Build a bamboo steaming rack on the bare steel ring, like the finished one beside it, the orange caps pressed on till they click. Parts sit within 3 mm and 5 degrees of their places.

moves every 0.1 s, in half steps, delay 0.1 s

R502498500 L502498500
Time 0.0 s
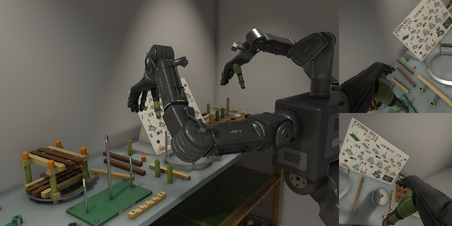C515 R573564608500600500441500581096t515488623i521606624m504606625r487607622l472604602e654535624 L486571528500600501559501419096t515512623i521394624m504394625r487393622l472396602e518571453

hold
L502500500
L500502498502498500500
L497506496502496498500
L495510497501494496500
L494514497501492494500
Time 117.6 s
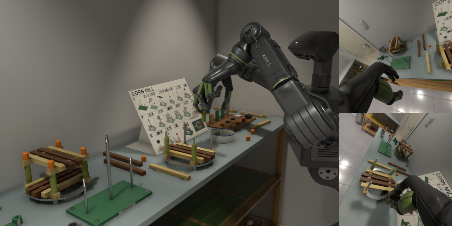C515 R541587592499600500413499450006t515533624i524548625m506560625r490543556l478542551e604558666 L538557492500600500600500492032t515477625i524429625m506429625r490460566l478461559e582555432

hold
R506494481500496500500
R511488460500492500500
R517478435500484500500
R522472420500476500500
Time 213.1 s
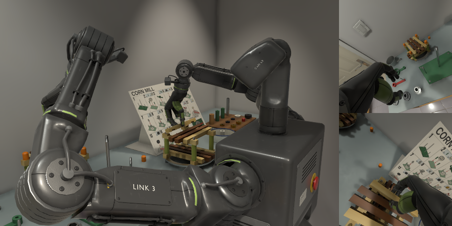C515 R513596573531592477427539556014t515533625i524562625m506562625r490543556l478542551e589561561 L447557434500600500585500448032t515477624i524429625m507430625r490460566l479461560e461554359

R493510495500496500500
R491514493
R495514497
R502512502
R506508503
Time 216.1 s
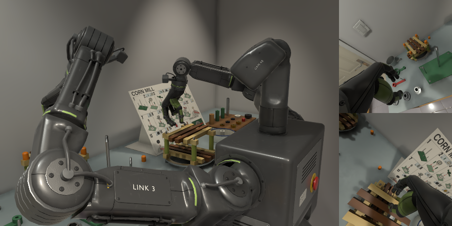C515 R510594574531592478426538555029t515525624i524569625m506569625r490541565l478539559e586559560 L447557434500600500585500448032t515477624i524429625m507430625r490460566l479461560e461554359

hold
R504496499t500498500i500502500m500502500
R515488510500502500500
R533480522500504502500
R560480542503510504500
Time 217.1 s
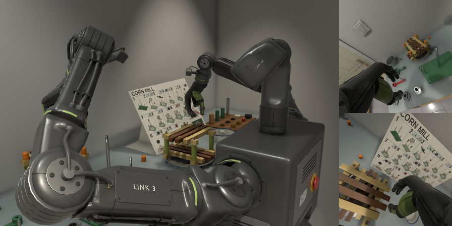C515 R535590593522595478433531567033t515523625i524571625m507570625r490540566l478539559e605562560 L447557434500600500585500448032t515477624i524429625m507430625r490460566l479461560e461554359

R607506576511524507500
R607508574511526507500
R605512575511526507500
R605516575513524506500
R605522573513524506500
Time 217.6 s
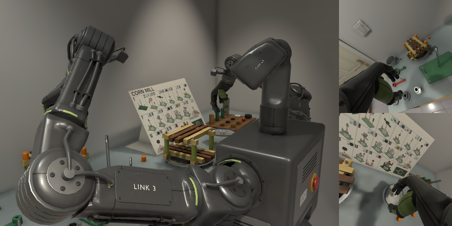C515 R563593614510598484448519583033t515523625i524571625m507570625r490540566l478539559e623570557 L447557434500600500585500448032t515477624i524429625m507430625r490460566l479461560e461554359

R602526571513524506500
R600532571513524504500
R598536571513522504500
R596546568513520504500
R589554563510518503500
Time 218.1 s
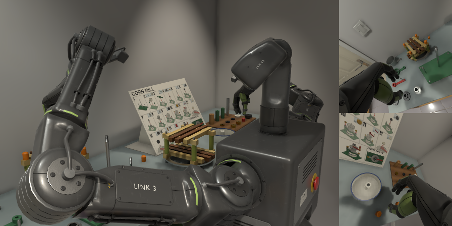C515 R590602634502600493467507594033t515523625i524571625m507570625r490540566l478539559e632576553 L447557434500600500585500448032t515477624i524429625m507430625r490460566l479461560e461554359

R573558551508516501500
R554556539508512501500
R534546526506508501500
R520534513504506501500
R509518505
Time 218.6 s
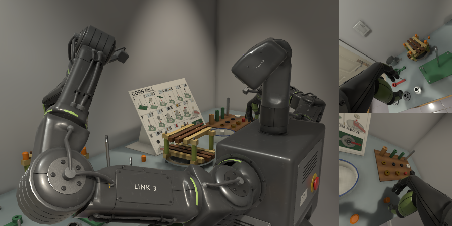C515 R606616646500600499478501598033t515523625i524571625m507570625r490540566l478539559e635579551 L447557434500600500585500448032t515477624i524429625m507430625r490460566l479461560e461554359

hold
hold
hold
hold
hold
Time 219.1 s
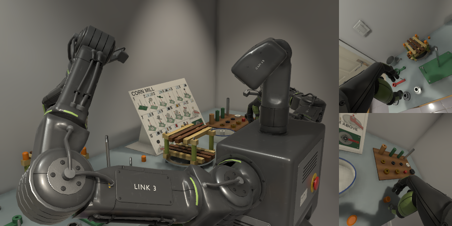C515 R607618646500600500479500598033t515523625i524571625m507570625r490540566l478539559e635579551 L447557434500600500585500448032t515477624i524429625m507430625r490460566l479461560e461554359

R498496498
R496494499
hold
hold
hold
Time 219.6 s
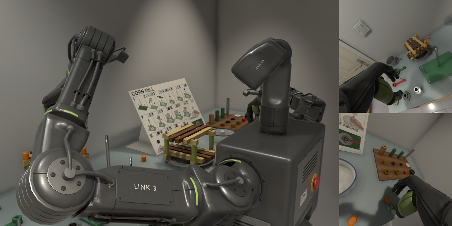C515 R606617646500600500479500598033t515523625i524571625m507570625r490540566l478539559e635579551 L447557434500600500585500448032t515477624i524429625m507430625r490460566l479461560e461554359

R496518501t500506500i500495500m500495500
R492538503500500498500
R494546503t500506500i500495500m500495500
R496542501t500505500i500495500m500495500
R498526500t500504500i500495500m500495500
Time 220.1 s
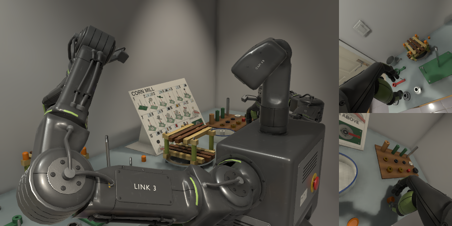C515 R605625647501600499479501598021t515529625i524565625m506565625r490540566l478539559e634579551 L447557434500600500585500448032t515477624i524429625m507430625r490460566l479461560e461554359

R498510498t500504500i500495500m500495500
R498500498t500505500i500494500m500495500
Rt500500499i500494500m500501500
Ri500494500
Ri500494499m500501499
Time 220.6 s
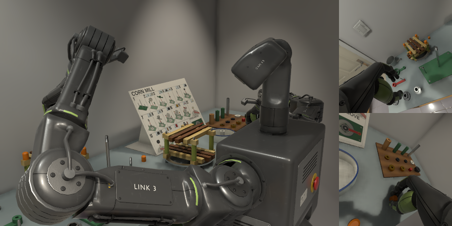C515 R605628647500600500479501598013t515531625i524557626m507562626r490540566l478539559e634580551 L447557434500600500585500448032t515477624i524429625m507430625r490460566l479461560e461554359

Rt500503499i499499499m500498499
Rt500508499i499499499m500496499r500500498l501500499
Rt500506499i499501500r500500497l501500498
Rt500506499i500499500l501500497
Ri500497499m499496498r500500497
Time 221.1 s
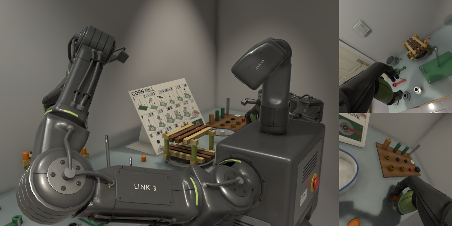C515 R605628647500600499479501598011t515533624i523555625m507562626r490540564l479539558e634580551 L447557434500600500585500448032t515477624i524429625m507430625r490460566l479461560e461554359

Rt500506498m499495498r500500497l500500498
Rt500507498r500500497l500500498
Rr500500497l500500498
Rm500495498r500501498l500501498
R500494498r500501498
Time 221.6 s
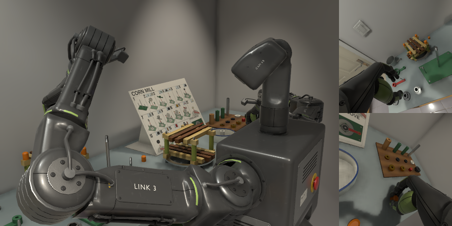C515 R605628647500600499479501598009t515534624i524554625m506562625r490540560l479540554e634580551 L447557434500600500585500448032t515477624i524429625m507430625r490460566l479461560e461554359

R498478498m500494498l500501498
R493458495502498500500t500507498r500501498
R471438480500492500500l500501499
R447424463500486500500l500501499
R420422448500482500500t500508498r499501499
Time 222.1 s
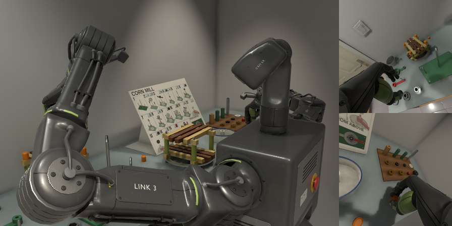C515 R601619644500600500475500597009t515534624i524554625m506562625r490541557l478541552e635579551 L447557434500600500585500448032t515477624i524429625m507430625r490460566l479461560e461554359

R405432438500478500500t500509497i499498499m500493497
R396442433498476500500r499501499
R394448430498474500500r500501499
R391454428498472500500t500508498
R391458428500472500500
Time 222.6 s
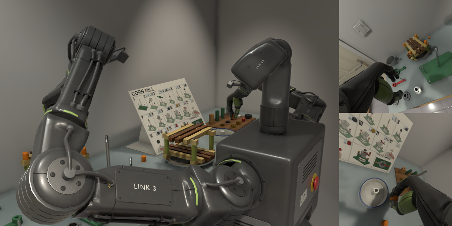C515 R576602627501600500455500589009t515534624i523554625m506562625r490543556l478542551e635578551 L447557434500600500585500448032t515477624i524429625m507430625r490460566l479461560e461554359

R391460428500472502500
R391464428498472502500e462480517
R391468426498472500500e458478520
R389470426500474500500e450476521
R389476426498476500500e446474519
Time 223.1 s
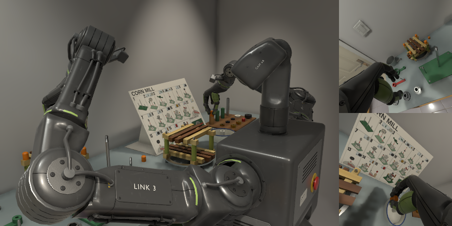C515 R547593608500600500434500575009t515534624i523554625m506562625r490543556l478542551e626574556 L447557434500600500585500448032t515477624i524429625m507430625r490460566l479461560e461554359

R391480428498478500500e438478520
R402486435500482502500e446482515
R418498445500486502500
R444506461500490500500
R469510478500494500500
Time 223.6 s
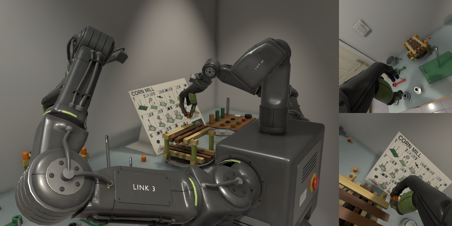C515 R521590591500600500422500562009t515534624i523554625m506562625r490543556l478542551e612569560 L447557434500600500585500448032t515477624i524429625m507430625r490460566l479461560e461554359

R486508490
Rt499508498i500499500
hold
hold
R502498500
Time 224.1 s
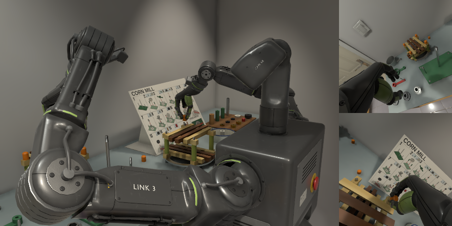C515 R518592589500600500421500561009t515534624i524554625m506562625r490543556l478542551e609568561 L447557434500600500585500448032t515477624i524429625m507430625r490460566l479461560e461554359

hold
hold
hold
hold
R504500499
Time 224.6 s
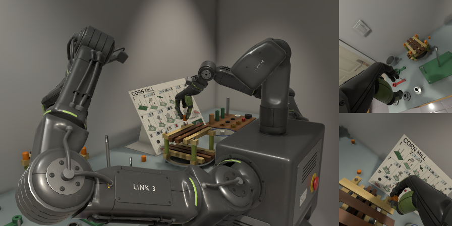C515 R518592589500600500421500561009t515534624i524554625m506562625r490543556l478542551e609569561 L447557434500600500585500448032t515477624i524429625m507430625r490460566l479461560e461554359

hold
R502498498
Rm500492497
hold
hold
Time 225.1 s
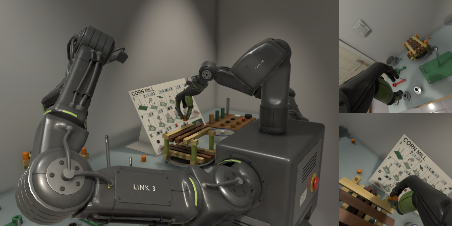C515 R519592589500600500421500561009t515534624i524554625m506562625r490543556l478542551e609569561 L447557434500600500585500448032t515477624i524429625m507430625r490460566l479461560e461554359

R499502496502500500500
R499504492504500497500
R499506492
R499506496
R500508502
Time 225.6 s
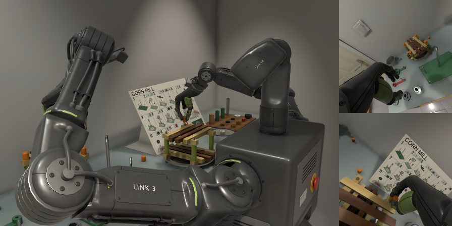C515 R518593588501600502421500561009t515534624i524554625m506561625r490543556l478542551e609569561 L447557434500600500585500448032t515477624i524429625m507430625r490460566l479461560e461554359

R501510506
R502510502
R502508498
hold
hold
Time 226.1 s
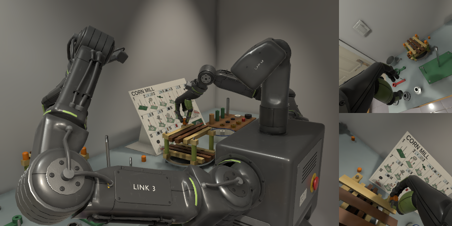C515 R518596589501600502421500561009t515534624i524554625m506562625r490543556l478542551e610570561 L447557434500600500585500448032t515477624i524429625m507430625r490460566l479461560e461554359

Rt498505498i500501500m500494497
Rr500500501
hold
Rl501500501
hold
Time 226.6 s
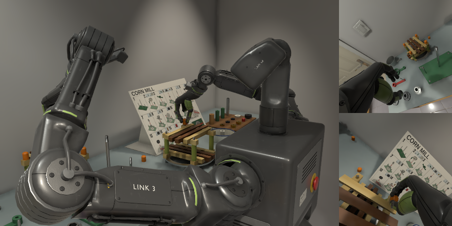C515 R518596589501600502421500561010t514533624i524555625m507562625r490543557l478542551e610570561 L447557434500600500585500448032t515477624i524429625m507430625r490460566l479461560e461554359

Rt500504499i499498499m499495498r500500501
Rt500503500i500499500m500497499
R502498498t500501500m500499500
Rt500499500i500502500m500501500r500500499
R502500498t500497500i500504500m500503500
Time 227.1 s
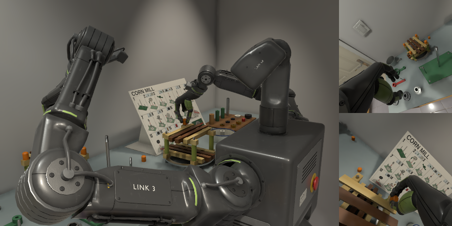C515 R518596589501600502421500561011t514532624i524554625m507563625r490543558l479542552e610570561 L447557434500600500585500448032t515477624i524429625m507430625r490460566l479461560e461554359

R502498498t500495500i500506500m500505500
R500488500t501491500i500514501m500510500r500498503l500498502
R498478500t501494500m500506500r500497504l500499503
R495476505m500502500r500498506l500500504
R489478512498500502500i500503500r500500505l500500503
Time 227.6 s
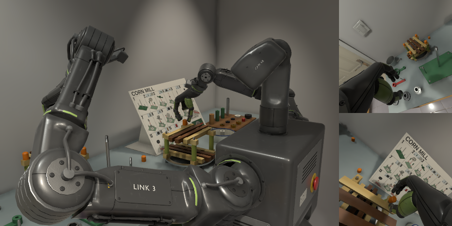C515 R518594589501600502421500561031t515524624i524568626m507572625r490540560l478540554e609569561 L447557434500600500585500448032t515477624i524429625m507430625r490460566l479461560e461554359

R483486521l500500503
R477494523498500502500r500500502
R482502517r500500502
R493510507l500499501
R500518502500500500500
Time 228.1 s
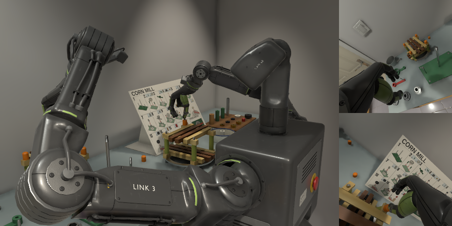C515 R513592594500600500421500561032t515524624i524570626m507570625r490540565l478541558e604568562 L447557434500600500585500448032t515477624i524429625m507430625r490460566l479461560e461554359

R502524502
R503534504l501499501
R503540506t500498501
R501542506
hold
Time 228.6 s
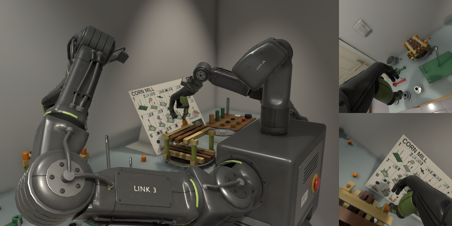C515 R513593593499600500421499561030t515525623i524570626m507570625r490540566l479539559e604569562 L448557433500600501585500448032t515477624i524429625m507430625r490460566l479461560e461554359

Rt501497502
R503542508t501496502
R503540506
R505528505e512500498
R505514503t502496501
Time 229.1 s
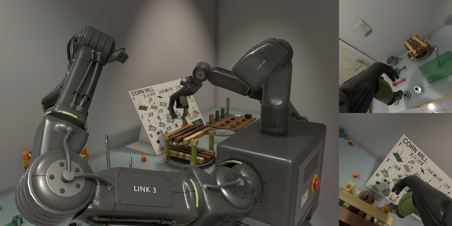C515 R513593593500600499421500561030t514525624i524570626m507570625r490540566l479539559e603569562 L447557433500600500585500448032t515477624i524429625m507430625r490460566l479461560e461554359

R502502502t502495501
R502490500t501495501
R504478497
R504470497t499499500
R506468499502502502500t499502499
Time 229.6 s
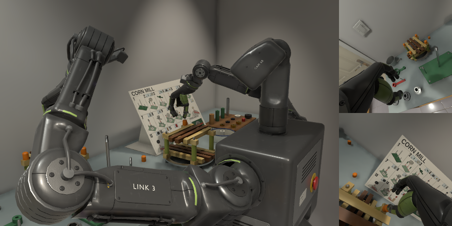C515 R514591594500600500421501561035t516520625i524570626m507570625r490540566l479539559e603567562 L447557434500600500585500448032t515477624i524429625m507430625r490460566l479461560e461554359

R515466504500506500500
R540476513500514500500
R570492523500524500500t500501500
R599508533500536500500
R616518539500548500500
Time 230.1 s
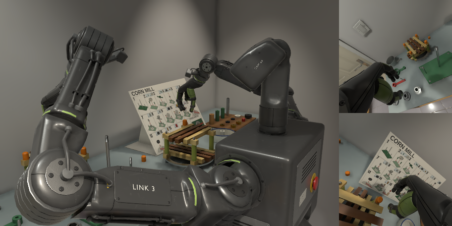C515 R524586598500600500430500571032t515523624i524570626m507570625r490540566l479539559e608567561 L447557434500600500585500448032t515477624i524429625m507430625r490460566l479461560e461554359

R623526542500556500500
R621532542500560500500
R619536542500564498500
R619540540502566498500
R617544541502566498500
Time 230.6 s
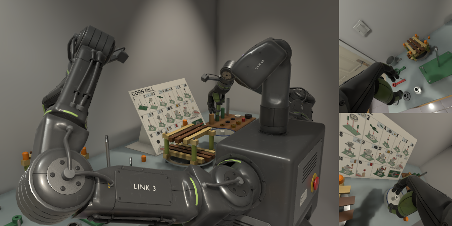C515 R556594609499600500477500597032t515523624i524570626m507570625r490540566l479539559e626574556 L447557434500600500585500448032t515477624i524429625m507430625r490460566l479461560e461554359

R617546541500564498500
R614552539500560498500
R608556536500554500500
R591556530500546500500
R572552525502534498500
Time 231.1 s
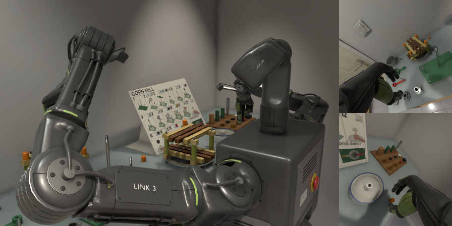C515 R587609620499600499532501595032t515523624i524570626m507570625r490540566l479539559e637579550 L447557434500600500585500448032t515477624i524429625m507430625r490460566l479461560e461554359

R549544518502522498500
R530530510500514500500
R512516502
hold
hold
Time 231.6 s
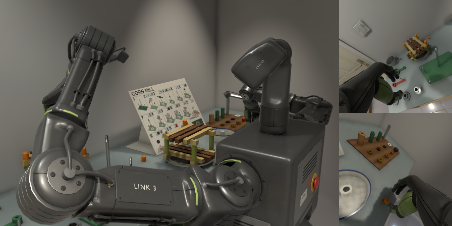C515 R596618624499600500546501589032t515523624i524570626m507570625r490540566l479539559e640580548 L447557434500600500585500448032t515477624i524429625m507430625r490460566l479461560e461554359

hold
hold
hold
hold
R496496499
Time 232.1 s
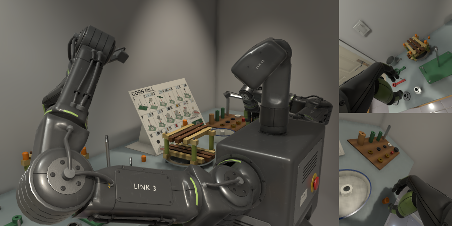C515 R596618624499600500546501589032t515523624i524570626m507570625r490540566l479539559e640580548 L447557434500600500585500448032t515477624i524429625m507430625r490460566l479461560e461554359

hold
hold
hold
R496518501t500505500i500494500m500495500
R490536501502502498500
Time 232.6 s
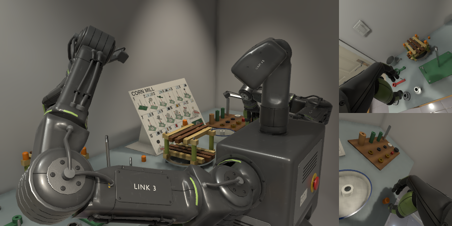C515 R596618624499600500546501589032t515523624i524570626m507570625r490540566l479539559e640580548 L447557434500600500585500448032t515477624i524429625m507430625r490460566l479461560e461554359

R492546501t500505500i500494500m500495500
R496542501t500505500i500494500m500495500
R498526500i500494500m500495500
R500510498t499504500i500494500m500495500
Rt499505500i500494500m500495500
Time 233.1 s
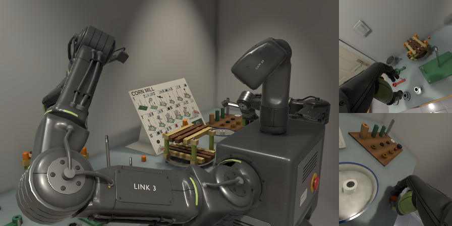C515 R594628624500600500547500588015t516531625i524560626m507562625r490540566l479539559e639580548 L447557434500600500585500448032t515477624i524429625m507430625r490460566l479461560e461554359

Rt499500500i500494500m499500500
Ri500493499m500501499
Rt500506499i500498499m500496499
Rt501511497i499497498m500494498r500500498l500501498
Rr500500497
